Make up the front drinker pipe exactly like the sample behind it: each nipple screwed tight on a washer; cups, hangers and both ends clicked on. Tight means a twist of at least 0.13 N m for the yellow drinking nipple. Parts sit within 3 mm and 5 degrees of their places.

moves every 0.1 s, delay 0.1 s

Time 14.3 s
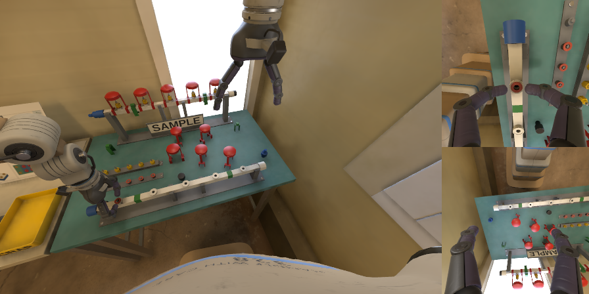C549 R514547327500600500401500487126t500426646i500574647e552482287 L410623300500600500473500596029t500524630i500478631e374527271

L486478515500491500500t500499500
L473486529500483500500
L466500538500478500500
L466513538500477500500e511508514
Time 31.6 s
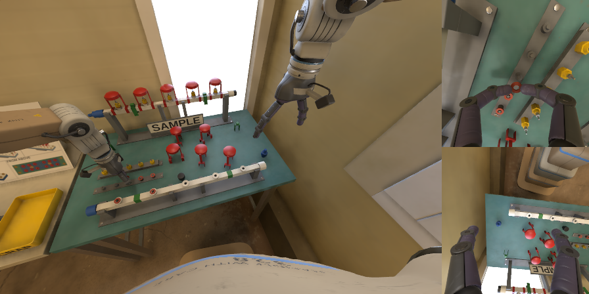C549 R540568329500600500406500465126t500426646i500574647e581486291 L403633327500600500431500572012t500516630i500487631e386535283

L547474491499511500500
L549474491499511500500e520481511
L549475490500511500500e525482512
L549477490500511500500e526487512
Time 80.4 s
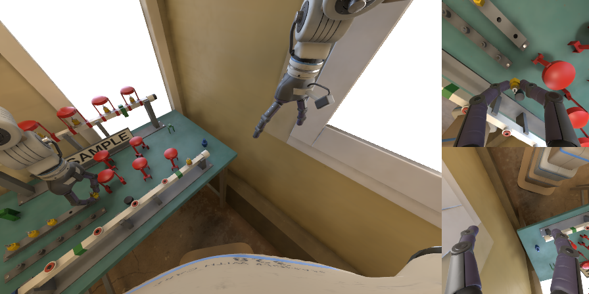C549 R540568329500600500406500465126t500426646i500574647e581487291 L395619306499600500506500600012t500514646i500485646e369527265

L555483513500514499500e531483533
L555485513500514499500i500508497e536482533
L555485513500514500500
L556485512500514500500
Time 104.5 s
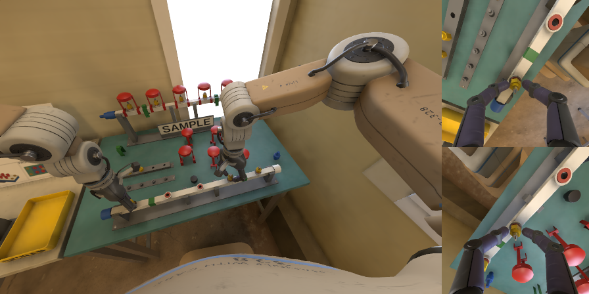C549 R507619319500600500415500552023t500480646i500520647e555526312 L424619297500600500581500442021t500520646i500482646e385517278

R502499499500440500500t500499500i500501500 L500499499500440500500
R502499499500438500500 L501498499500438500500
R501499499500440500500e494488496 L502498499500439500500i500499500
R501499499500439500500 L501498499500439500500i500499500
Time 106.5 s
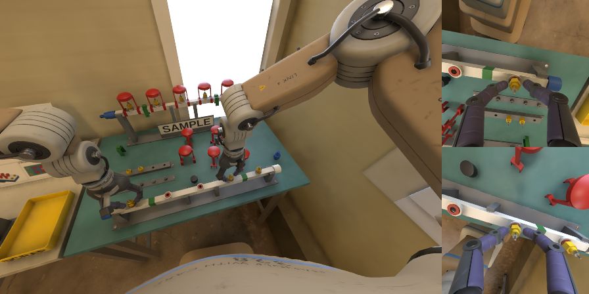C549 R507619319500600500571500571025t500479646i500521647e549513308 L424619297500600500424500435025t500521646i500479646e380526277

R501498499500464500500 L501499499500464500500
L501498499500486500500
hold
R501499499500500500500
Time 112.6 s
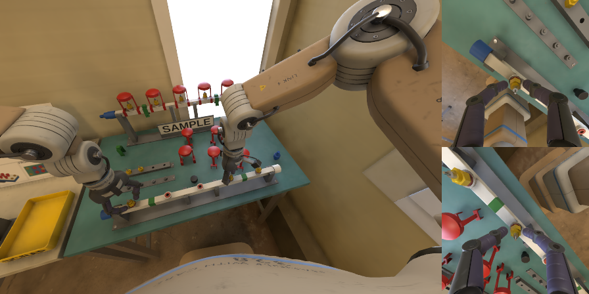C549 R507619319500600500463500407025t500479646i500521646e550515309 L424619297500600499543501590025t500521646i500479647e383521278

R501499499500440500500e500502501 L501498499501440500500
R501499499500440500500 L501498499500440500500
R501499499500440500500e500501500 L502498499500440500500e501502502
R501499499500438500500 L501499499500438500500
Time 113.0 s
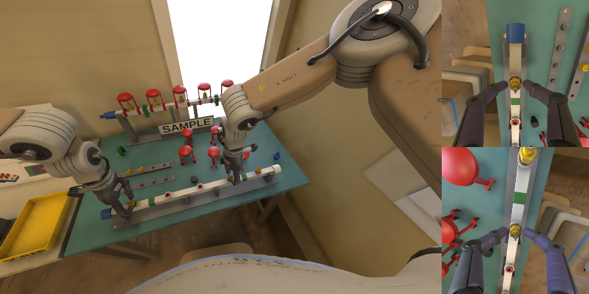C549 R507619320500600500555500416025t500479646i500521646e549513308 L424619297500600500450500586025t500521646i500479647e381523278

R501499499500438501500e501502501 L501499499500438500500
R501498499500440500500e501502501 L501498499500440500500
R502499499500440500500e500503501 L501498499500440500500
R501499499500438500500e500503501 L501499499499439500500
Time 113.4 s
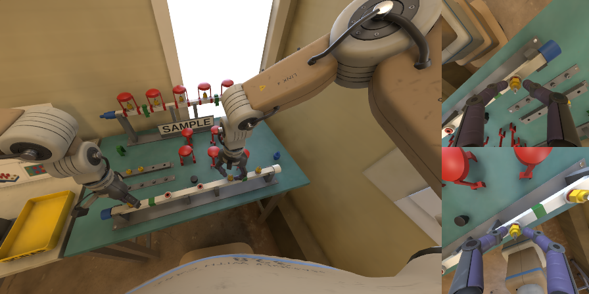C549 R507619320500600500598500478025t500479646i500521646e549513308 L424619297500600500404500527025t500521646i500479647e381524277

R501499499500438500500 L501499499499438500500
R501499499500439500500e499501500 L501498499500439500500
R501499499500440500500e501502501 L501498498500440500500
R502498499500444500500 L502498499500444500500
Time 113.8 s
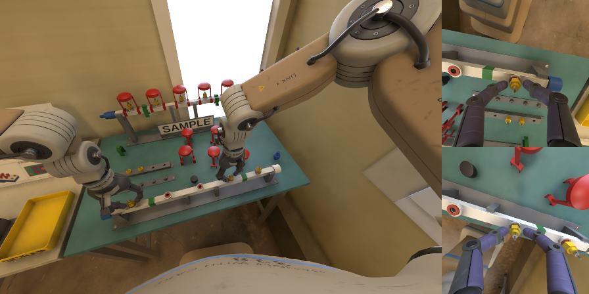C549 R507619320500600500573500569025t500479646i500521646e549514308 L424619297501600500424500435025t500521646i500479647e380526277

R502499499500463500500 L502499499500462500500
R501499499500485500500
hold
hold
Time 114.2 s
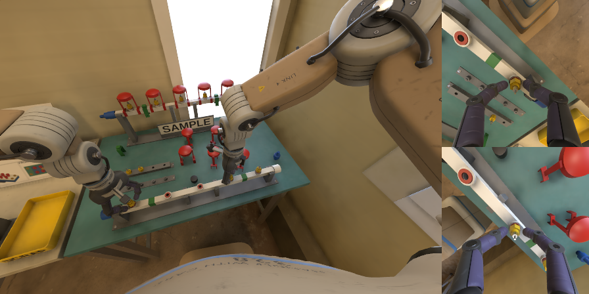C549 R507619320500600500546499589025t500479646i500521646e548512307 L424619297501600500449500414025t500521646i500479647e380527277

Rt500504500i500496500 Lt500495500i500505500
R501498499500502500500 L501498499500501501500
R501498499500505500500t500504500i500496500 L501498499500504501500t500495500i500505500
R501499499500511501500t500504500i500495500 L501498499500511500500t500495500i500505500e503495501
R501499499500529501500t500504500 L501499499500529500500t500499500i500502500
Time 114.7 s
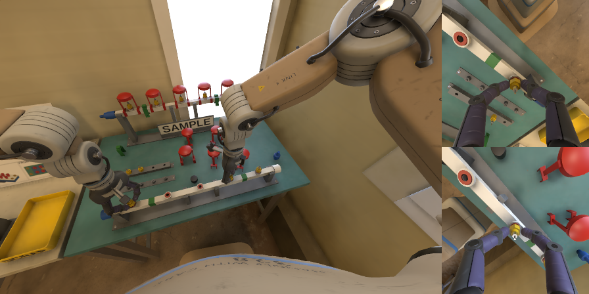C549 R507619320501600500548500588018t500482646i500517646e548512307 L424619297500600500447500415016t500517646i500483647e380527277

R502499499500548500500t500499500i500495500 L501499499500548500500t500493497i500512495
R501499499500558500500t500507497i500489496 L501499499500558500500t500485493i500523489
R501499499500560500500t500515493i500479490 L501499499500560500500t500479489i500531483
R501499499500559500500t500523489i500471483 L501498499500560500500e502495501
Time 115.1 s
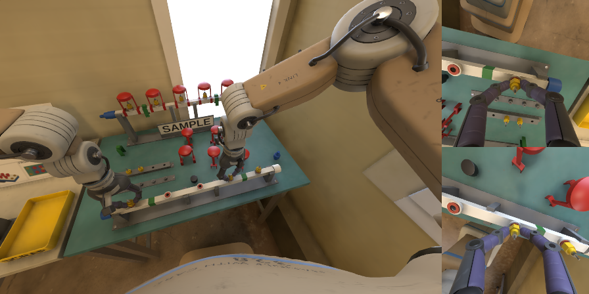C549 R507618320500600500589500545015t500483646i500514647e551516309 L424619296500600500409500460013t500515646i500485646e380526277

R501499499500561500500t500521490i500472484 L502498499500561500500t500479490
R501499499500560500500t500521490i500471484 L502498499500560500500t500480490
R501499499500560500500 L501498499500560500500e502496501
R501499499500562500500 L501498499501562500500
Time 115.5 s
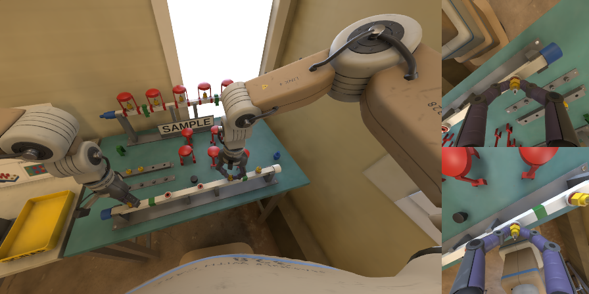C549 R507619319500600500593500463012t500485645i500513646e554521311 L424619297500600499409500542012t500514645i500486646e381524278

R501499499501561500500 L501498499501561500500
R501499499501561499500e500507501 L501498499500561500500e504495502
R501499499500560500500e499501500 L501498499500560501500
R501499500500560500500e499500500 L501498499500560500500
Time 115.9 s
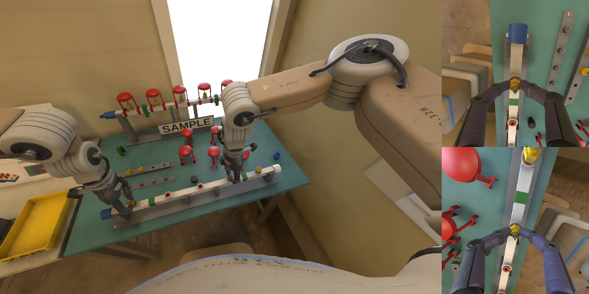C549 R507619319500600500521500402012t500485645i500513646e555526312 L424619297500600500484501599012t500514645i500486646e382522278

R502499500500561500500e499502500 L501498498500562500500
R502499499500561500500e500501500 L501498499500562500500
R502498499500562500500e500500500 L501498499501561500500
R502499499500562500500e500499500 L501498499500561500500
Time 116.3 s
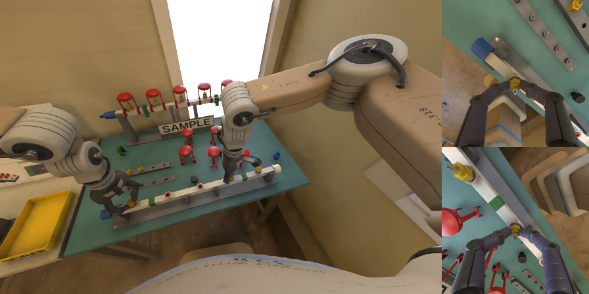C549 R507619319500600500439500420012t500485645i500513646e555526312 L424619297500600500565500576012t500514645i500486646e383520278

R502499499500562500500e499502500 L500498498500561500500
R502499499500560500500e499502500 L500499498500560500500
R502499499500560500500e499502500 L500498499501561500500
R502499499500560500500e500500500 L501498499500560500500
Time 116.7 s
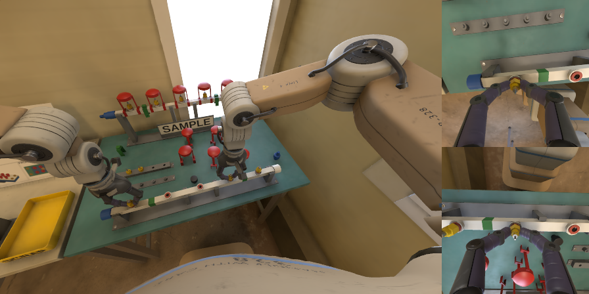C549 R507619319500600500401500486012t500485645i500514646e555526312 L424620297500600500600500509012t500514645i500486646e384519278

R502498499500560500500e500500500 L501498498500560500500
R502498499500561500500 L501498499500561500500
R502499499500557500500 L500498499500557500500
R502499499500536500500 L500498499500536500500
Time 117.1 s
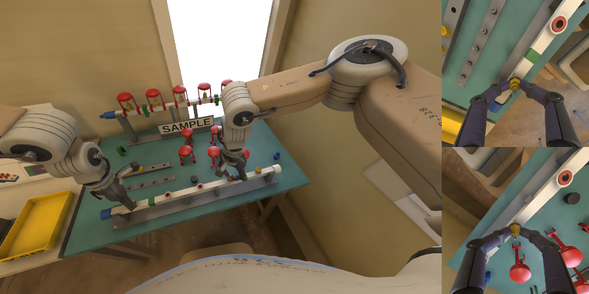C549 R507619320500600500425500566012t500485645i500514646e556527313 L424619297500600500571500430011t500514645i500486646e385517278

R502499499500514500500 L501498499500514500500
hold
hold
Rt500515494i500477489 Lt500485493i500523489
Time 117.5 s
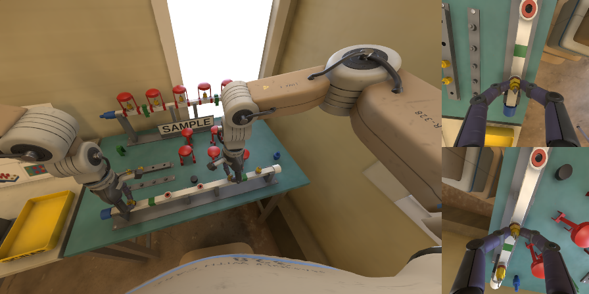C549 R507619320500600500450500587012t500485645i500514646e556529313 L424619297500600500545500411012t500514645i500486646e385517278

R501498499500499500500t500505498i500492497 Lt500495498i500508497
R501498499500497500500t500499500i500501500 L500498499500497500500t500501500i500499500
R501499499500491500500t500497500i500503500 L500498499500491500500t500503500i500497500
R502499498500471500500t500496500i500504500e496492498 L501498498500472500500t500504500i500496500
R501499498500452500500 L501498499500452500500
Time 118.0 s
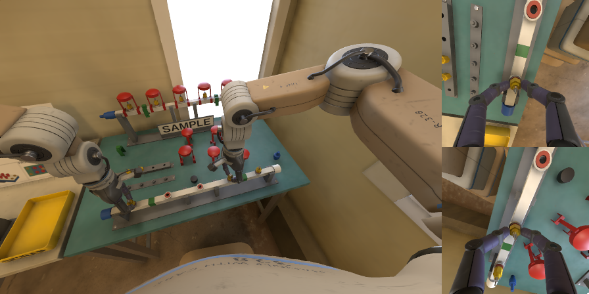C549 R507619320500600500441500581017t500482646i500516646e556529313 L424619297500600500554500416017t500517646i500483646e385517278

R501498499500442500500t500499500 L501499499500442501500e501503502
R501499499500439500500 L501499499500439501500t500501500i500498500
R501499499500438501500 L502498499501439500500t500502500
R501499499500439500500e494487496 L502498499501438500500
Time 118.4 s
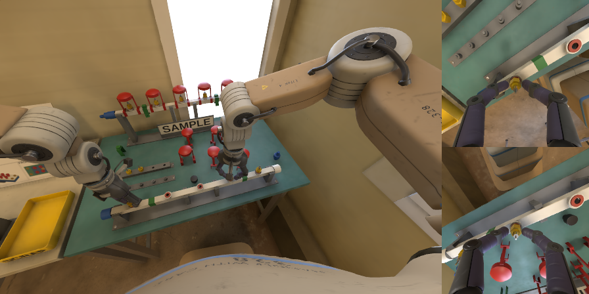C549 R507619319500600500401500512022t500480646i500519646e554524312 L424619297500600500598500482022t500520646i500480646e384518278

R501498499500439500500t500499500i500501500 L501499499500439500500i500499500
R501498499500439500500i500502500 L501499499500439500500e500503501
R501498499500439500500 L501499499500439500500
R501499499500438500500t500499500 L501498499500438500500
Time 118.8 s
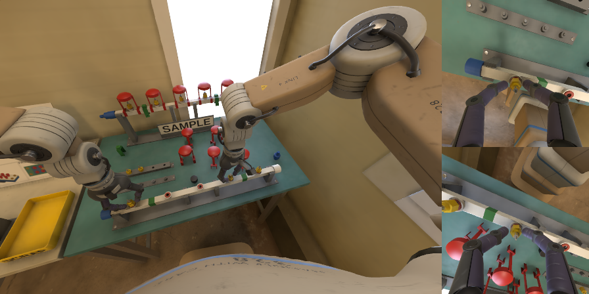C549 R507619320500600500434500425024t500480646i500520646e552518310 L424619297500600500570500572025t500521646i500479646e383520278

R501499499500438500500e492487494 L501498499500438500500
R501499499500440500500 L501498499500440500500
R501498499500440500500e497495498 L501499499500440500500e502503501
R501498499500441500500e501502501 L501499499500440500500
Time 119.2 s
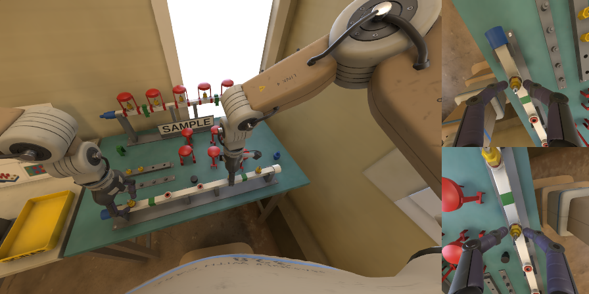C549 R507619320500600500517500401025t500479646i500521647e549514308 L424619297500600500489500599025t500521646i500479646e382522278

R502499499500440500500 L502498499500439500500
R502499499500439500500e500502501 L502498499499439500500
R501499499500438500500 L501499499499439500500
R501499499500440500500e500503501 L501499499500440500500
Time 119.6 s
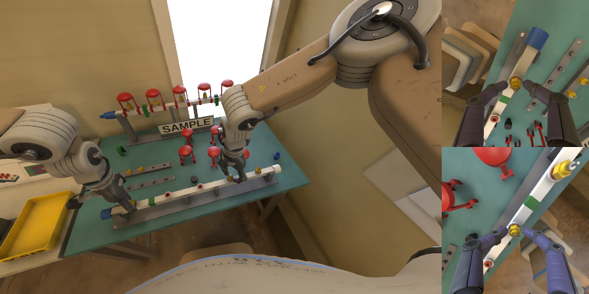C549 R507619319500600500580500440025t500479646i500521647e549514308 L424619297500600500423500564025t500521646i500479646e381524278

R501499499500440500500 L501499499500440500500
R501499499499440500500e500501500 L501498499500440500500e500502501
R501498499500440500500e501502501 L501498499500440500500
R501499499500440501500 L501499499500440500500
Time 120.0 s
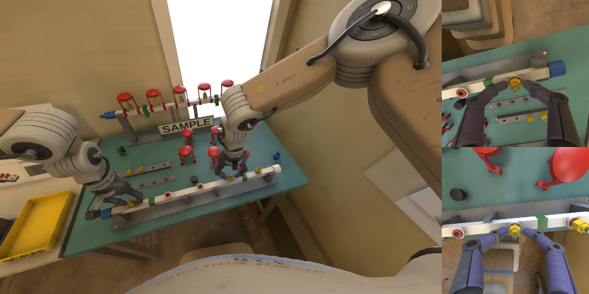C549 R507619320500600500594500533025t500479646i500521647e549514308 L424619297500600500404500472025t500521646i500479646e381525277

R502499499500440500500e500501500 L501499499500439500500
R501498499500443500500 L501498499500443500500
R501499499500463500500 L501498499500463500500
R501499499500485500500
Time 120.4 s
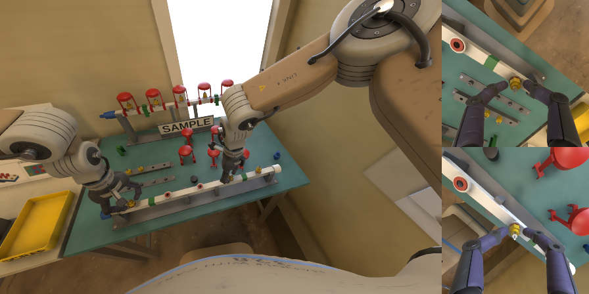C549 R507619320500600500547500588025t500479646i500521647e549512307 L424619297500600500448500414025t500521646i500479646e380527277

hold
hold
Rt500504500i500495500 Lt500496500i500504500
R501499499500501500500 L501499499500501500500
R501499499500504500500i500495500 L501499499500504500500t500496500i500504500
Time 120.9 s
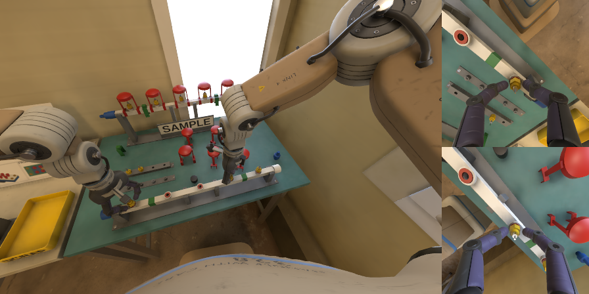C549 R507619320500600500545500589019t500482646i500518647e548512307 L424619297501600500450500414020t500518646i500482646e380527277

R501499499500511500500t500504500i500495500 L501498499500511500500t500496500i500504500
R501498499500530501500i500495500 L502498499500529501500t500496500i500504500e504496503
R501499499500548500500t500499500i500498499 L502498499500548501500t500501500i500501500
R502499499500557500500t500507497i500487494 L502499499500558500500t500493497i500511496
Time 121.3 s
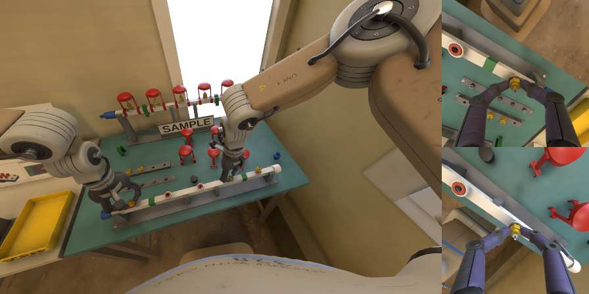C549 R507619320500600500570500572016t500483646i500516647e550514308 L424619297500600500427500432016t500516646i500484647e380527277

R501499499501559500500t500516493i500476488 L501499499500560500500t500485493i500522490e500496500
R501499498501560500500t500521490i500470484 L500498499500560500500t500478490i500530484
R501499499500561500500i500472485 L501498499500560500500
R501498499500562500500t500520490i500471484 L501498499500561500500e502495501
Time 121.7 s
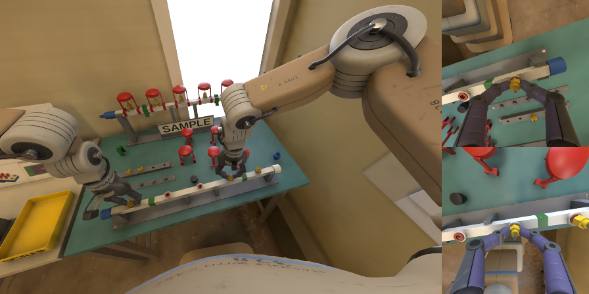C549 R507619319500600500600500494012t500484645i500513646e552519310 L424619297500600500401500511012t500515645i500486646e381525277

R501498499500560500500i500471485 L501498499500560500500
R501499499500560500500t500520491 L501498499501560500500
R501499499500560500500 L501499499501561500500
R501498499500560500500e501508502 L501499499500561501500e504495502
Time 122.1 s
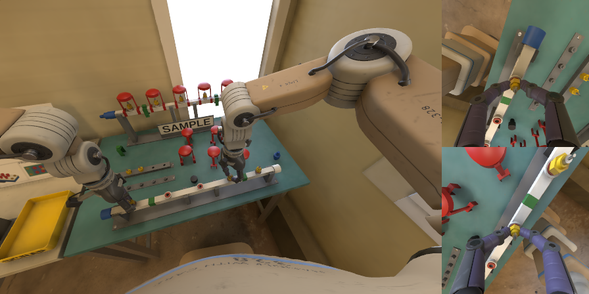C549 R507619319500600500560500420012t500485645i500513646e555524312 L424619297501600500445500583012t500514645i500486646e381524277

R501498499501560500500e499501500 L501498499500560501500
R502498499501560500500e499502500 L502498499500560500500
R502498499500561500500e500500500 L501498498500560500500
R501499499500561500500e499501500 L501498498500561500500
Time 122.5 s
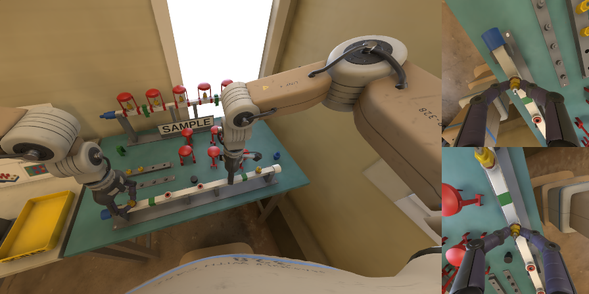C549 R507619319500600500467500406012t500485645i500514646e556526313 L424620297500600500538500592012t500515645i500486646e383521278

R501499499500560500500e497498499 L501498499500560500500
R501498499500560500500 L500499499500560500500
R502498499500560500500e500499500 L501498499500560500500
R502499499500561500500 L501498499500561500500
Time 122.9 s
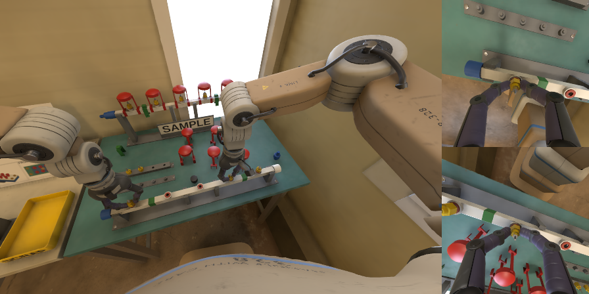C549 R507619319500600500406500465012t500485645i500514646e555526312 L424619297500600500595500530012t500515645i500486646e384520278

R502499499500560500500e500499500 L501498498500560500500
R502499499500562500500 L500498499501562500500e503495500
R502498499500561500500e498497499 L500498499500561500500
R502498499500561500500 L500498499500562500500
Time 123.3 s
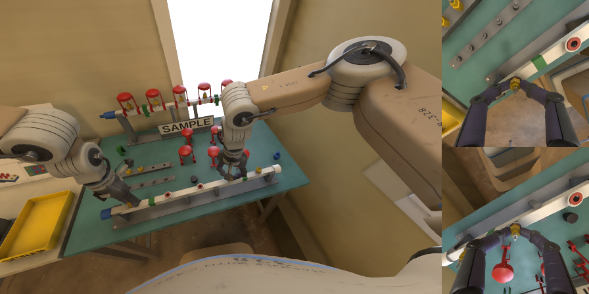C549 R507619319500600500412500547012t500485645i500514646e555526312 L424620297500600500585500448012t500515645i500486646e385517278

R502498499500557500500 L501498499500557500500
R502499499500537500500 L501499498500537500500
R502499499500515500500
hold
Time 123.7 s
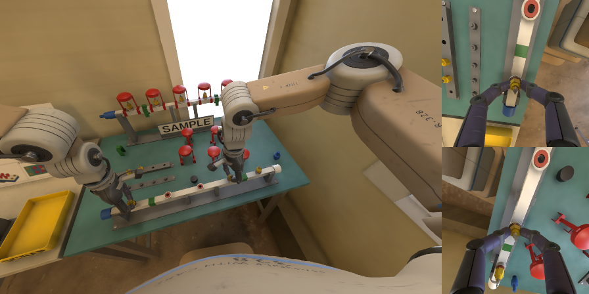C549 R507619319500600500450500587012t500485645i500514646e556529313 L424620296500600500545500411012t500514645i500486646e385517278

L500498499500500500500
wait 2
R501498499500499500500t500515493i500477489 Lt500485493i500523489
R501498499500498500500t500505498i500492497 L501498499500498500500t500495498i500508497
R502498499500496500500t500499500i500501500 L501498499500496500500t500501500i500499500
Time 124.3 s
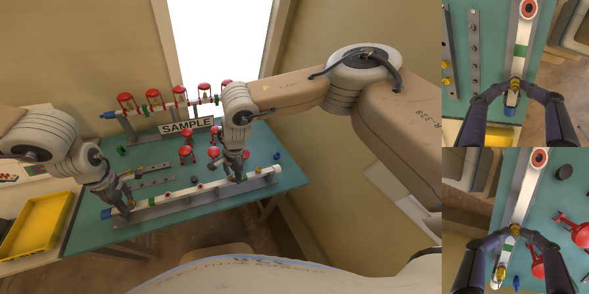C549 R507619319500600500450500586012t500485645i500514646e556529313 L424620297500600500545500411012t500515645i500486646e385517278

R502498499500491500500t500497500i500503500 L501498499500491500500t500503500i500497500
R501499499500473500500t500496500i500504500e497493498 L501498499500472500500t500504500i500496500e501500501
R500499499500454500500 L501498499500452500500
R501499499500444500500t500499500i500503500 L501498499500442500500i500497500
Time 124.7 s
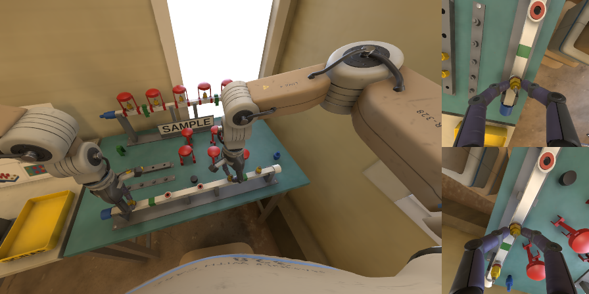C549 R507619319500600500435500576018t500482645i500517646e556527313 L424620297500600500561500421018t500518646i500483646e385517278

R501499498500443500500t500499500i500503500 L501499499500440500500t500501500
R500498499500443500500e495488497 L502499499500440501500t500501500i500498500e500504502
R501498499500441500500t500499500 L502499499500438501500t500501500
R501499499500442501500 L501498499500440500500t500501500
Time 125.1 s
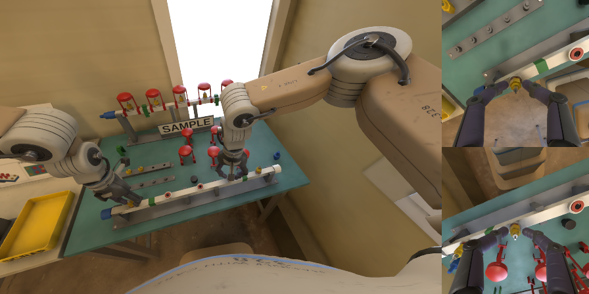C549 R507619320500600500400500494024t500480645i500520646e553522311 L424620297500600500600500505024t500520646i500480646e384519278

R501499498500442501500t500499500e495488496 L501498499500440500500e499504500
R501499499500442500500 L501499499500440500500
R501498499500442500500 L501499499500439501500
R501498499500441500500 L501499499500438501500
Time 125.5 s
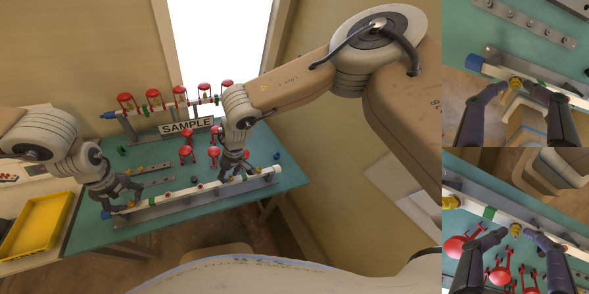C549 R507619320500600500438500422025t500479646i500521646e551517310 L424620297500600500561500579025t500521646i500479646e383521278

R501499499500442500500 L501498499500440500500e500503500
R502499499500441500500 L501498499500439500500
R502499499500442500500e497497498 L501498499500439500500
R501498499500442500500e500501501 L501499499500439500500
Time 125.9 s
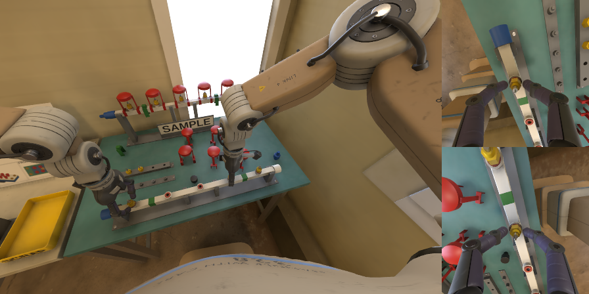C549 R507619319500600500516500401025t500479646i500521646e549513308 L424619297500600500479500598025t500521646i500479646e382523278

R501499499500442500500e501504502 L502499499500439500500
R501499499500442500500 L501499499500440501500
R501499499500441500500e498499499 L501499499500439501500
R501498499500441500500e499500500 L501498499500438500500
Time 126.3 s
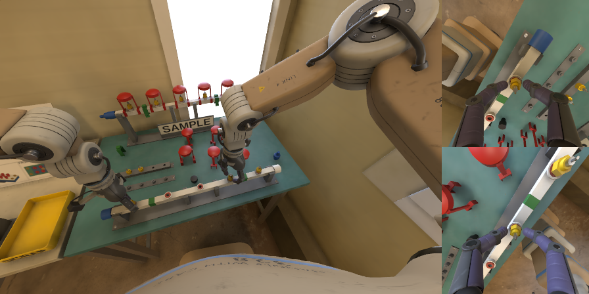C549 R507619319500600500578500437025t500479646i500521646e549514308 L424620297500600500417500556025t500521646i500479646e381524278

R501499499500446501500e502504502 L501498499500439500500
R501499499500465501500 L501498499500440500500
L502499499500440500500e501503501
L501498499500439500500
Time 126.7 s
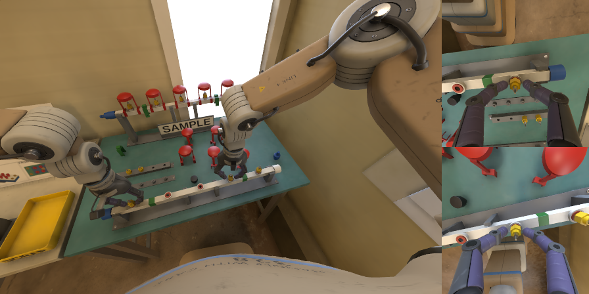C549 R507619319500600500600500504025t500479646i500521646e549514308 L424620297500600500404500472025t500521646i500479646e381526278

R501499499500500500500 L501498499500443500500
L501499499500464500500
hold
hold
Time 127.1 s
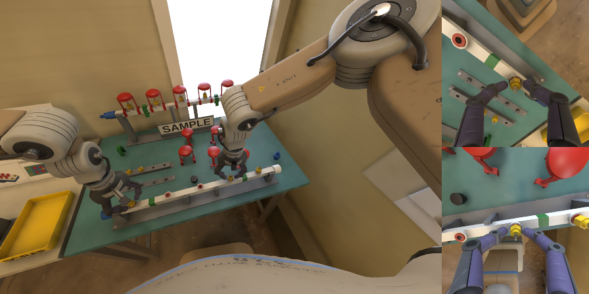C549 R507619319500600500600500506025t500479646i500521646e549514308 L424620297500600500450500413025t500521646i500479646e380528278

hold
Rt500504500i500495500 Lt500496500i500504500
R501498499500501500500 L501498498500501500500
R501498499500504500500 L501498499500504500500t500496500i500504500
R501499499500510500500t500504500i500495500 L501498499500510500500t500496500i500504500
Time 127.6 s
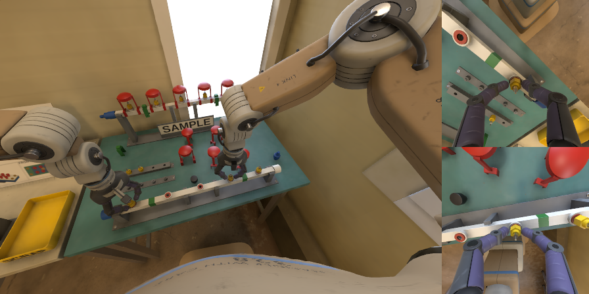C549 R507619319500600500600500505019t500482645i500517647e549514308 L424620296500600500449500414019t500518646i500482646e380528277

R502499499500528500500i500499500 L501499499500529500500t500496500i500504500e502496501
R502499499500545500500t500504501i500501500 L501499499501549500500t500501500i500501500
R501499499500554500500t500503498i500493497 L502498499501559500500t500493497i500511496
R501499499500557500500t500511495i500480492 L501498499500562500500t500485494i500522490
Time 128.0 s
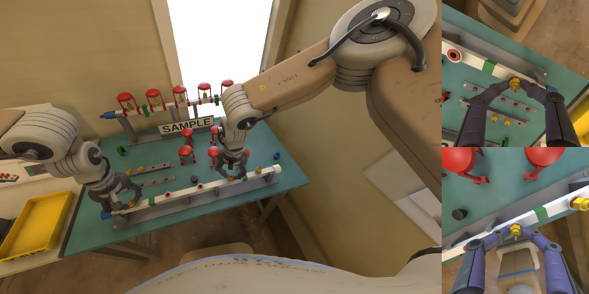C549 R507619320500600500591500459016t500484646i500517647e552517310 L424619297501600500414501449016t500517646i500484647e380526277

R501499499500556500500t500518491i500469485 L501499499500561501500t500479490i500530484e503494502
R501499499501556500500t500519491i500469484 L501499499500560500500
R501499499501556500500t500520490 L502498499500561500500t500480490i500529484
R501499499500555500500 L501498499500560500500i500529485
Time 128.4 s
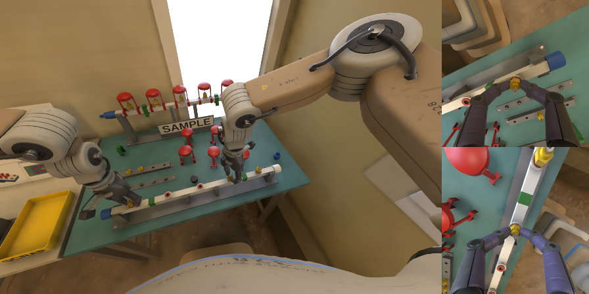C549 R507619319500600500543500410012t500485645i500514646e554521311 L424620296500600500403500523012t500515645i500486646e381524278

R501499499500555500500 L501498499501560500500e503494501
R501499499500556500500 L501498499501561500500
R501498499500557500500e500507501 L501498499500562501500
R501498499500556500500e499500500 L501498499500561501500
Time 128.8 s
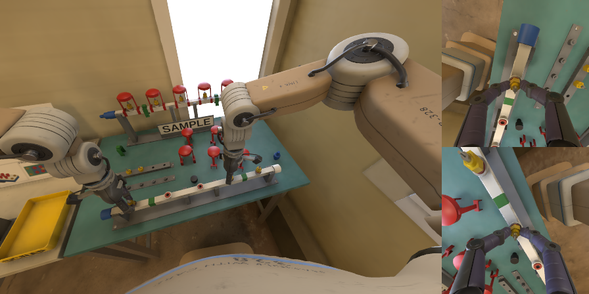C549 R507619319500600500456500410012t500485645i500514646e555527313 L424620297500600500465500594012t500514645i500486646e382522278

R501499499500556500500e499500500 L501498499500561500500
R501499499500555500500e499500500 L501499498500561500500
R501499499500546500500 L501499499500560500500
R501498499500537500500e499502500 L501498499500561500500
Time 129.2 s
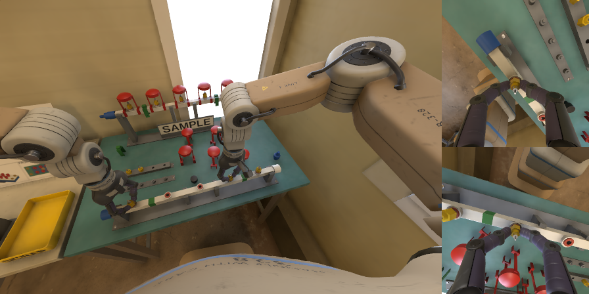C549 R507619319500600500405500468012t500485645i500514646e555527313 L424620297500600500549500587012t500514645i500486646e383521278

R501498499500533500500e498497499 L501498499500561500500
R502499499500532500500 L501498499501559500500
R502499499500532500500 L501498499500549500500
R501498499500531500500e500498500 L501498499500537500500
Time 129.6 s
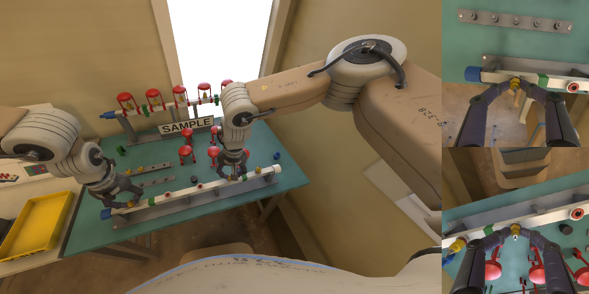C549 R507619319500600500400500509012t500485645i500514646e555526312 L424620297500600500595500530012t500514645i500486646e384520278

R501498499500532500500e498495499 L501498499500531500500
R501499499500531500500 L501498498500529500500
R501499499501524500500 L501498498500522500500
R502499499501516500500 L501498499500515500500
